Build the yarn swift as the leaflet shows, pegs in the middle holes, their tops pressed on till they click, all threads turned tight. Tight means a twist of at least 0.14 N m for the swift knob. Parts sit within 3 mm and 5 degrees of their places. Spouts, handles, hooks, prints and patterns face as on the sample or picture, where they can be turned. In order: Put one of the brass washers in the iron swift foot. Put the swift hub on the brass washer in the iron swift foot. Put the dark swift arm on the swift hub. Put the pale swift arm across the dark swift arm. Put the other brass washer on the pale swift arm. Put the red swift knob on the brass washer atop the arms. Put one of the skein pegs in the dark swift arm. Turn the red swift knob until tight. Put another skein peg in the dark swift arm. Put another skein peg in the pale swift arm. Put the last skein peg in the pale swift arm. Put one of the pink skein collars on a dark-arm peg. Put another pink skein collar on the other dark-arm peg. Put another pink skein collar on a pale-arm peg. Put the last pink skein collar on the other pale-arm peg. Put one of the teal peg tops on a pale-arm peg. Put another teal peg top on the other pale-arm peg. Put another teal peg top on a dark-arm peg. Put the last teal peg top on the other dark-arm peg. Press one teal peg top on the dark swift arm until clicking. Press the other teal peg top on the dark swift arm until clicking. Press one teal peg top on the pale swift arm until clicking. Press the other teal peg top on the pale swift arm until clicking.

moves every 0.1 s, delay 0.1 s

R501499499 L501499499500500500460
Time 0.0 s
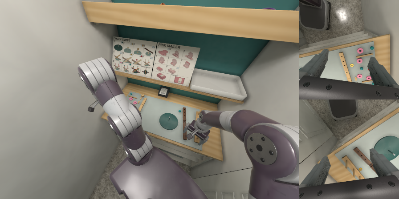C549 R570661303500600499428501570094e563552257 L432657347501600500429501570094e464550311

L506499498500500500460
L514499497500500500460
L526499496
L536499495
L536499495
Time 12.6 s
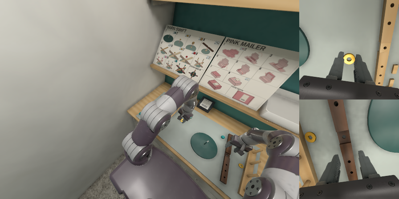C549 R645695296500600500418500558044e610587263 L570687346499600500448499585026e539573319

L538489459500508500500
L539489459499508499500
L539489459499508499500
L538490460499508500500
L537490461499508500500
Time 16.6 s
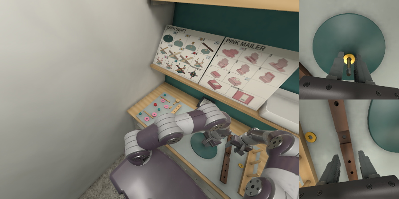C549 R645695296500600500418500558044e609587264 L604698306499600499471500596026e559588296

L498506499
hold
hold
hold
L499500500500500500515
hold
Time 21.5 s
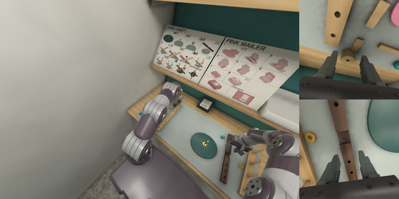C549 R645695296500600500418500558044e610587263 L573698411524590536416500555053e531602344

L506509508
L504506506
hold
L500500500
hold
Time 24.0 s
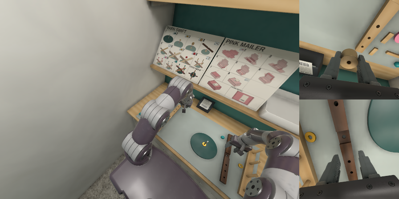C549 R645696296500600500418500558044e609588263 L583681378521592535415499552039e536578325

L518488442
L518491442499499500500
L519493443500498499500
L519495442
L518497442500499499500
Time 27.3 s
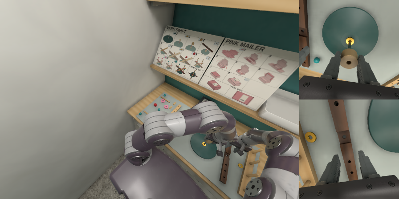C549 R645696296500600500418500558044e609588264 L604680306509598519412499547039e549576288

L498507500
L498508500
L499508500
L499508500
hold
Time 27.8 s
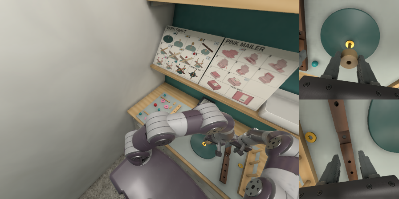C549 R645696296500600500418500558044e609588264 L604685306509598518412499547039e551578289

L498501500
hold
hold
R494500491 L498506500
R489501482 L498514500
R487504478 L498521500
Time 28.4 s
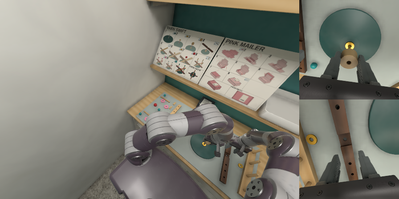C549 R644696294500600500418500558044e609587263 L604688306509598518412500547039e551580289

R488509479500501500500 L498522500
R492515487 L498519500
R496519495 L498512500
R498519499 L498506500
R499515500 L498501500
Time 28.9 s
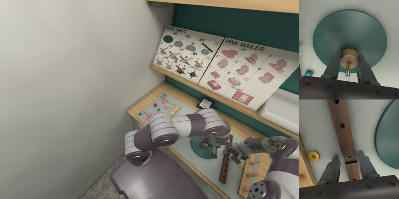C549 R640703287500600500419500559044e610587261 L604697307509598518412499547039e555587289

R499507500
R499502500
hold
R498502500500500500460
R498502500500500500460
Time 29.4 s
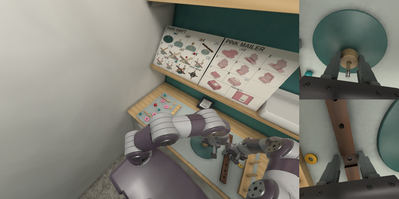C549 R641706287500600500419500559041e611590262 L604697307509598518412500547039e555587290

R498502500500500500460
hold
hold
hold
L498500500500500500515
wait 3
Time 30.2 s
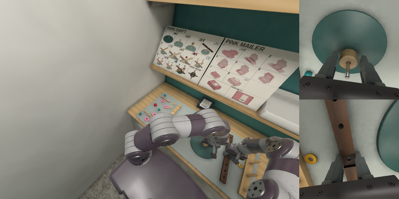C549 R641706287500600500419500559030e611590262 L604697307509598518412500547054e555587290

L499494500
L499485500
L500476500
L500471500
R499497499 L499471501
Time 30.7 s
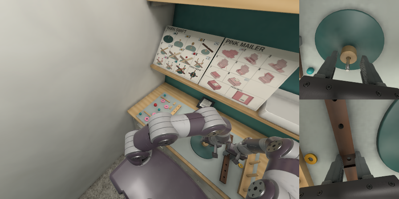C549 R641706287500600500419500559030e611590262 L604692307509598518412500547054e554583289

R499489499 L498472502
R497478503501495499500 L492477509499501501500
R491471507500485499500 L483484520498503501500
R484469512500476500500 L474493533497504502500
R478469518500471500500 L468501542497504502500
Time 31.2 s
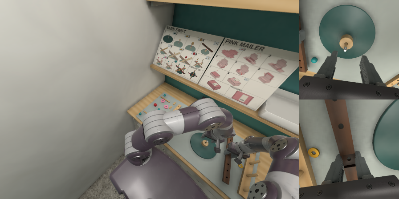C549 R638697289501600500411501546030e606582262 L600679313509598516413500550054e546573294

R474472522500468500500 L466506546497504502500
R471474524499467500500 L465508546497504503500
R469477525499468500500 L466510545497505503500
R467481526500468500500 L465511545497505503500
R466486527500467501500 L465512545497505502490
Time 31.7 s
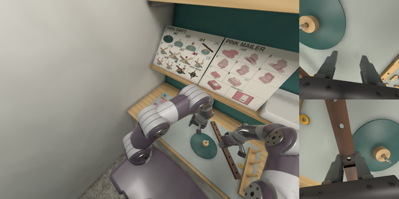C549 R626685299501600500400501496030e597574264 L585682333506599509417500556054e541572307

R466490528500467501500 L466513545498504502500
R467496528501468500500 L466514545498504503500
R469501526501470500500 L467514545498505503500
R474504521500476500500 L467514544498505503500
R482504515500483500500 L468514542498504502500
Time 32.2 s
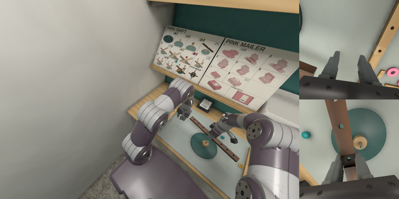C549 R608681315501600500423501437030e585574272 L566690359503600502423501564044e533580327

R490502508501490501500 L473512536499503502500
R496500502501496501500 L480508525500503502500
L488504514
L495501505
hold
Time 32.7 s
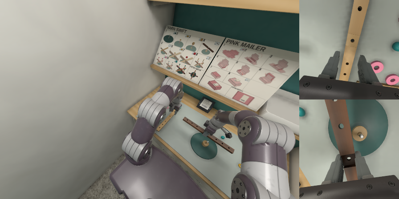C549 R605683318500600500431500427030e584575273 L555695373500600500427501568044e529586335

R500499499
hold
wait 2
L501499498
hold
hold
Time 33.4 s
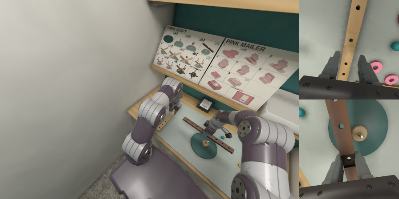C549 R605683318500600500431500428030e584575273 L555695374500600500426500568044e529586335

hold
R500499491
R501499483
R502500476
R502500474
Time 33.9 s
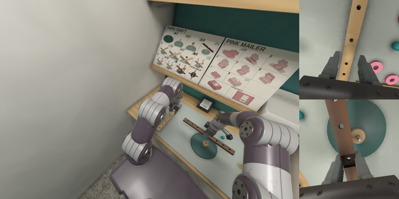C549 R605683315500600501431501428030e584574272 L555695374500600500426500568044e529586335

R502500476
R501500481
R501502489 L500499499
R500505495
R500507498
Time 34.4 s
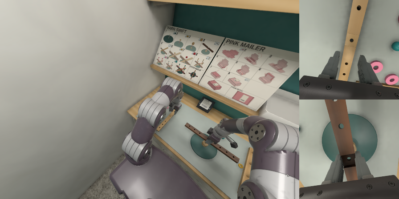C549 R606684305500600501431501428030e585570268 L555695374500600500426500568044e529586335

R500507499
R500507499
R500507499
hold
hold
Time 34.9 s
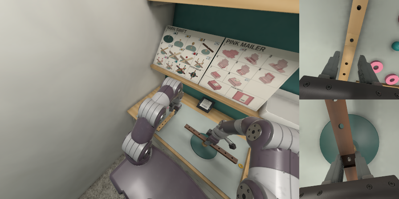C549 R606688305500600500431500428030e586573269 L555695374500600500426500568044e529586335

hold
R499499498
R499498498
hold
hold
R500500499
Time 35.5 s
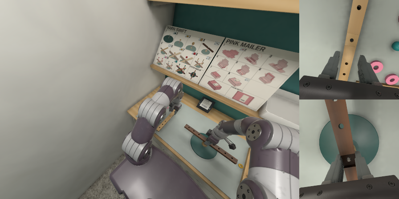C549 R605688305500600500431500428030e586573269 L555695374500600500426500568044e529586335

R500502499
hold
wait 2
R499500499
R499498500
hold
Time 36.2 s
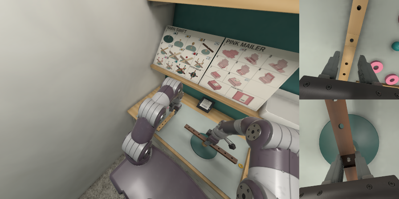C549 R605688305500600500431500428030e586573269 L555695374500600500426500568044e529586335

hold
R500500498
R500502498
hold
hold
hold
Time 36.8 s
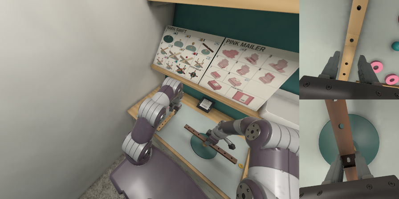C549 R605689305500600500431500428030e586574270 L555695374500600500426500568044e529586335

R500505499 L500506499
R501510499499500499500 L500513499
R501511499 L500517499499500500500
R500509498 L500517499
L500514499
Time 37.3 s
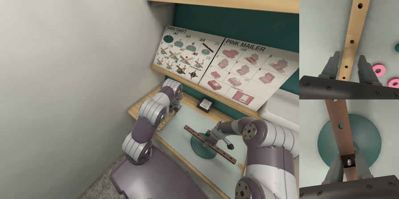C549 R606692305501600499431500428030e587576271 L556700374500600500426500568044e530590337

R500500498 L500510498
L499505498
hold
hold
L500498499501500500460
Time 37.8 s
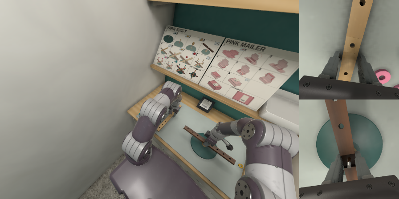C549 R606693305501600500431500428030e587577271 L555705374500600499426501568044e530594338

L500499499501500500460
L500499498500500500464
hold
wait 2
R500499499500500500514
hold
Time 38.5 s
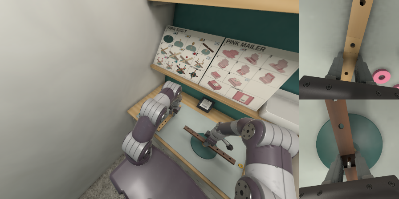C549 R606693305501600500431500428030e587577271 L555705374500600500426500568029e530593337

hold
L500499499
R500495499 L500494499
R500487498 L500486499
R500480498 L503478496
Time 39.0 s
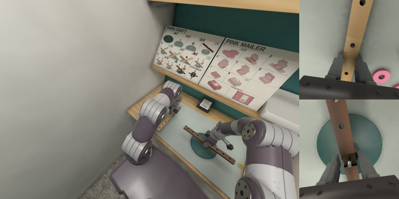C549 R606692305501600499431500428044e587577271 L555703374500600500426500568029e530593337

R500475498 L509473489
R506476494 L517472480
R517479487 L526473470
R528485480 L533476463500501501500
R537490473 L536479459
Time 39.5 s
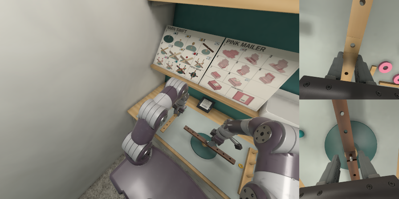C549 R611681301501600500431500428044e587569266 L564690364500600500426500568029e533583330

R542494470500500501500 L536482458499501500500
R543498469 L537485458
R543502469 L537489458
R543507469500500499500 L537491457
R542513471500500499497 L537494457
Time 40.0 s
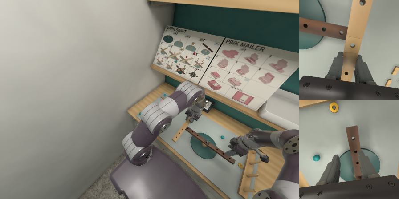C549 R632680286499600500431499428044e599568256 L583683343499600500427499568029e541577316

R541519472 L538496457500501499500
R538524475 L537498458
R534528479 L536498460
R526526484 L529498466
R517520489 L521498475
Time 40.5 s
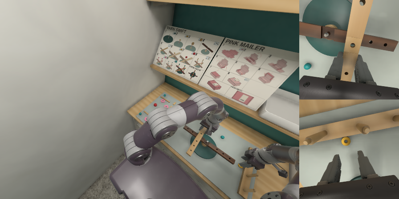C549 R652692273499600500431499428041e613579251 L602682322499600500428499569029e551580304

R509512494 L511499485
L504499494
R499500500
hold
hold
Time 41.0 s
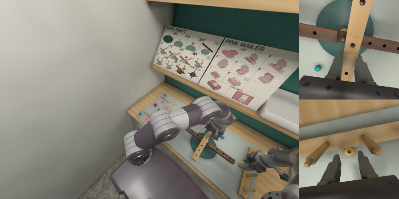C549 R656696271499600500431500428041e617585249 L607681316500600500428500569029e554582300

hold
hold
L497499501
R498498501
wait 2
L499498500
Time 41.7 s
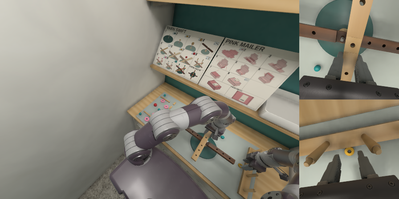C549 R655696271500600500431500428041e617585249 L606682317500600500428500569029e554582300

hold
L503500496
L507502492
L509502491
L508502492
L504503495
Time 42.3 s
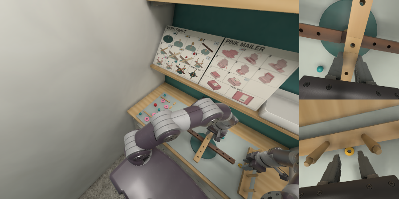C549 R655696271500600500431500428041e617585250 L610683314499600500428500569029e556585298

L500505498
R498499500 L498506500
L498507500
L499507500
L499508500
